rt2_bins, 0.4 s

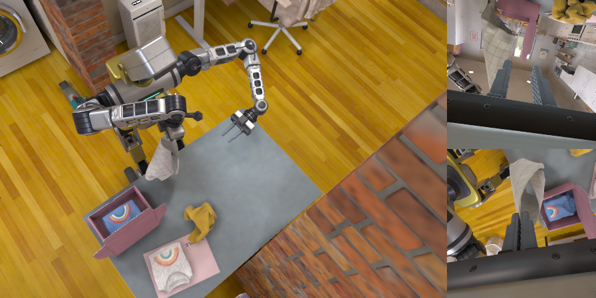R 349 -53 431, -14 -11 -98, 98 -17 -12, 2. L 380 209 182, 14 -98 -15, 99 14 -1, 30. Base. Camera 874 -293 1546, -30 30 -90, 57 82 8

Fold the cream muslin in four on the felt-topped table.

0 142 129 129 128 128 236 254 127 117 126 117 125 124 192 128 128 128
